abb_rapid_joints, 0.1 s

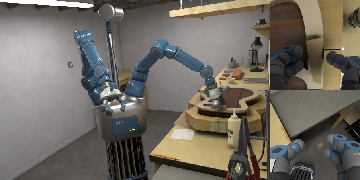R joints -33 26 -27 114 123 -5 -41, 567 -110 285, 66 12 -74, 18 -98 0, 39, tips 0 -32 116, 15 30 117, -15 30 117. L joints -5 50 -60 83 32 38 82, 519 508 171, 19 25 -95, 72 -69 -4, 42, tips 0 32 108, 16 -31 110, -15 -33 109. Torso joints 398. Camera 1591 -262 634, -94 24 -25, 27 96 -10
T_ROB_R: MoveAbsJ [-32.8,25.9,-27.3,114.2,123.4,-5.3,-40.8], vmax, fine, tool0;
T_ROB_R: g_MoveTo 39.2;
T_ROB_R: Set_thumb [0.0,-31.7,116.0];
T_ROB_R: Set_index [15.3,30.3,117.4];
T_ROB_R: Set_middle [-15.0,29.9,117.1];
T_ROB_L: MoveAbsJ [-5.5,50.2,-59.8,82.8,32.1,37.6,82.4], vmax, fine, tool0;
T_ROB_L: g_MoveTo 41.5;
T_ROB_L: Set_thumb [0.0,32.1,107.7];
T_ROB_L: Set_index [15.6,-30.8,109.7];
T_ROB_L: Set_middle [-15.3,-33.3,109.0];
Set_torso [398.2];

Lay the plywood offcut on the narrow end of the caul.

T_ROB_R: MoveAbsJ [-32.9,25.9,-27.4,114.3,123.3,-5.2,-40.8], vmax, fine, tool0;
T_ROB_R: g_MoveTo 39.3;
T_ROB_R: Set_thumb [0.0,-31.9,115.8];
T_ROB_R: Set_index [15.3,30.0,117.6];
T_ROB_R: Set_middle [-15.2,30.1,117.5];
T_ROB_L: MoveAbsJ [-6.8,49.0,-61.1,82.9,31.3,38.9,82.8], vmax, fine, tool0;
T_ROB_L: g_MoveTo 40.9;
T_ROB_L: Set_thumb [0.0,33.0,108.2];
T_ROB_L: Set_index [15.6,-31.1,109.7];
T_ROB_L: Set_middle [-15.3,-30.9,109.0];
